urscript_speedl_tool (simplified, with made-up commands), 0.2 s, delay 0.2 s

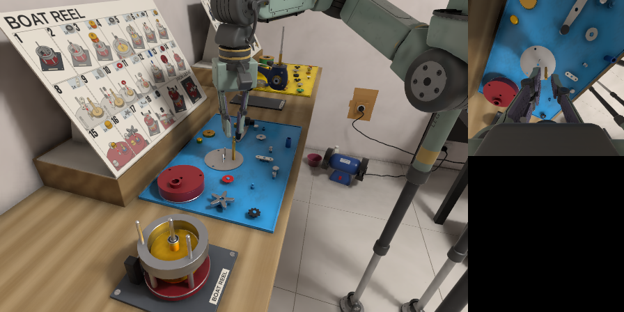R 2 289 568, 0 100 0, 97 0 26, 19. Camera 387, 1 55 84, 100 -1 0

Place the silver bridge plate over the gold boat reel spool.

speedl(in_tool([0.001, 0.001, 0.026, 0.00, 0.00, 0.00]), a=5)
rq_move(215)
